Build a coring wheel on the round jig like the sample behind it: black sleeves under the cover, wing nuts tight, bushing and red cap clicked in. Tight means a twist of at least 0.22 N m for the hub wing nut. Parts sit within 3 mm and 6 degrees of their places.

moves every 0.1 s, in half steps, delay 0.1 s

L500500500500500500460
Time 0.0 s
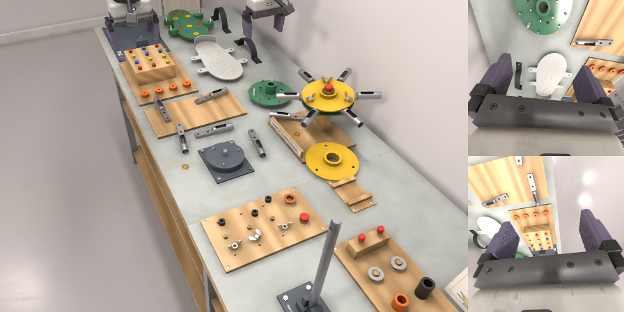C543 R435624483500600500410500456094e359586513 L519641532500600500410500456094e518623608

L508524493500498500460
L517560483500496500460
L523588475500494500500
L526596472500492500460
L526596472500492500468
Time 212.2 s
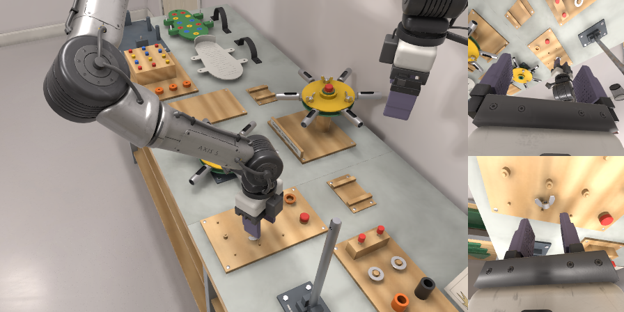C543 R512678379504600496565500576041e445583372 L568602390500600500464500407094e577570470

hold
hold
R498500500498500498500
R492498504484500480500
R486496510469498462500
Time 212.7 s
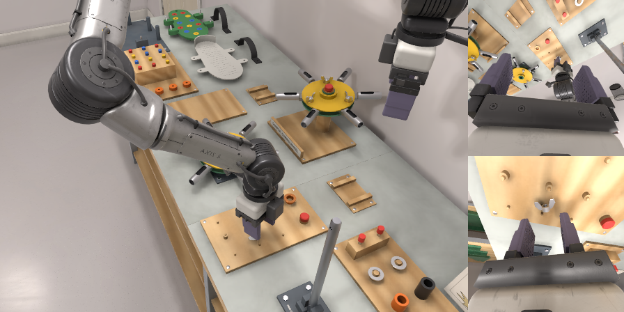C543 R512679380504600496565500576041e445583373 L568602390500600500464500407094e577570470

R480494516461498453500
R484492518461498451500
R486490516461498451500e417542541
R484490512459496453500e423546547
R484500510467498465500
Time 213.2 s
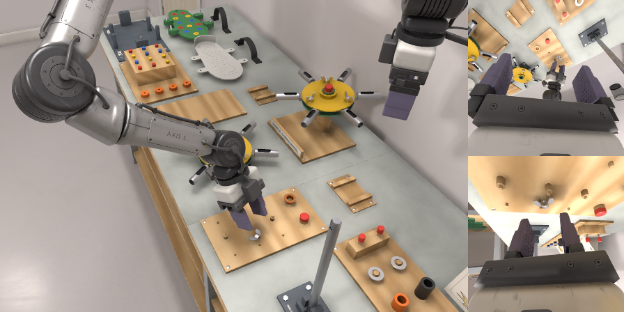C543 R508677383540585467564499577041e427589378 L568602390500600500464500407094e577570470

R494512506482498478500
R502514500
hold
R500502500
hold
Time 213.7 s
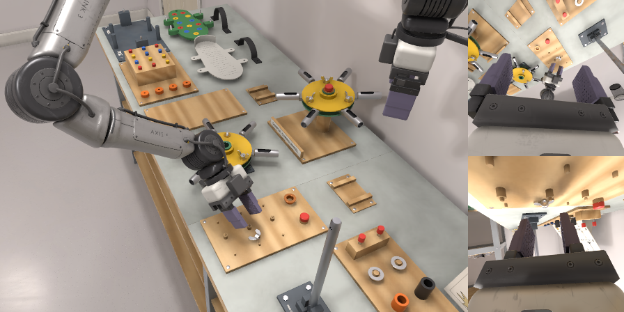C543 R506679384555571455563500578041e420595384 L568602390500600500464500407094e577570470

hold
R506506496
R512514490
R518524486
R522530482
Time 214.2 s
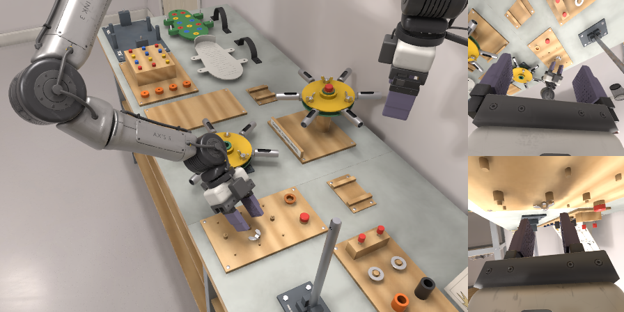C543 R508681383555571455563500578041e421596384 L568602390500600500464500407094e577570470

R522530482
R520524484
R512514490
hold
hold
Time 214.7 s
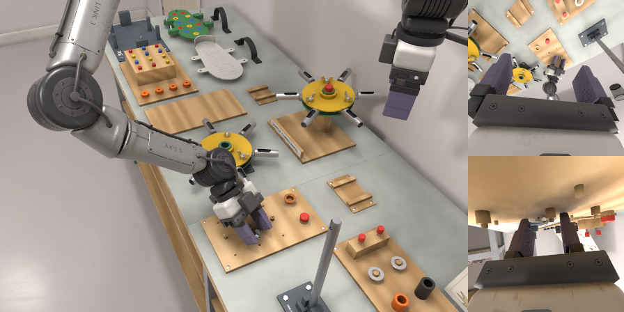C543 R512687380555571455563500578041e427600385 L568602390500600500464500407094e577570470

R500500500500498500460
hold
hold
hold
hold
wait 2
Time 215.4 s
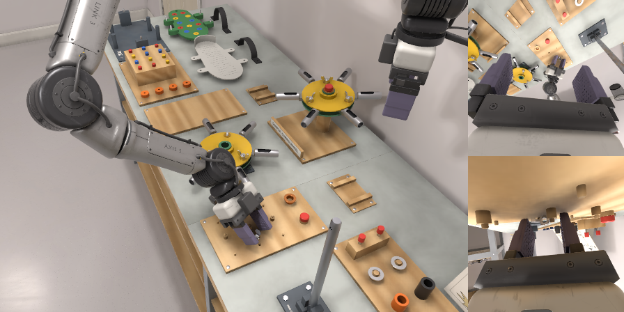C543 R512687380555571456562500578041e427600385 L568602390500600500464500407094e577570470

hold
hold
hold
R500480502502502502500
R502464502506502506500
R506474502520504520500
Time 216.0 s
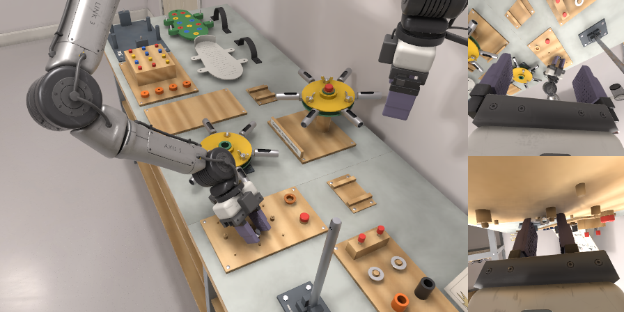C543 R512686380555571456563500578032e427600385 L568602390500600500464500407094e577570470

R508494502535506535500
R512506506543508543500
R512508508543510545500
R508508510543510545500
R508506510545508545500
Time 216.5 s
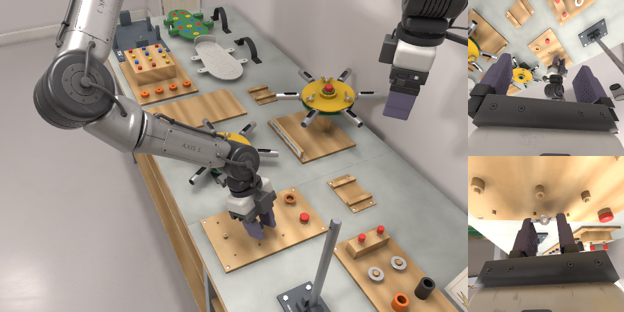C543 R514683381529593477568498573032e437591377 L568602390500600500464500407094e577570470

R508504510545508547500
R510502510543510545500
R510504512539510541500
R508508510535508535500
R504516506522504522500
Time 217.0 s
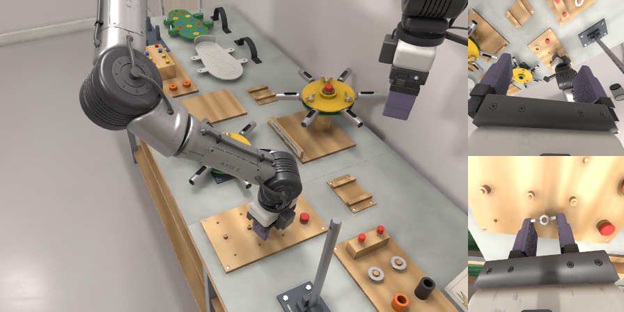C543 R516684383489599513574499567032e456589376 L568602390500600500464500407094e577570470

R500522504
R498518502
hold
hold
hold
